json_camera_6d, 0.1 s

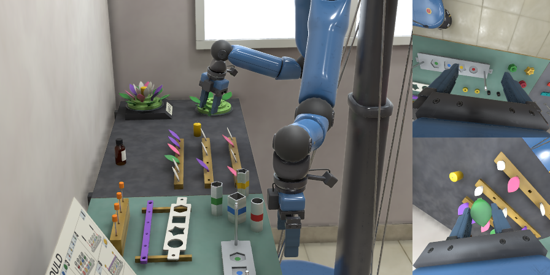R 9 -112 2104, -20 85 48, 77 44 -46, 43. L 176 216 1243, 1 92 40, 2 40 -92, 94. Base. Camera 1729, -1 -92 -40
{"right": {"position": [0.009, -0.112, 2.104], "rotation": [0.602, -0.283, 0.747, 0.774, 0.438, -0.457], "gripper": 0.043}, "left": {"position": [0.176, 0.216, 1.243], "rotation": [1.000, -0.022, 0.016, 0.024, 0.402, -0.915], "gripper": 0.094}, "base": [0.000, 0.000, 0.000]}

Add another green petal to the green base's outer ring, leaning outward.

{"right": {"position": [0.017, -0.136, 2.160], "rotation": [0.465, -0.367, 0.806, 0.860, 0.403, -0.313], "gripper": 0.038}, "left": {"position": [0.176, 0.217, 1.243], "rotation": [1.000, -0.023, 0.016, 0.024, 0.401, -0.916], "gripper": 0.094}, "base": [0.000, 0.000, 0.000]}
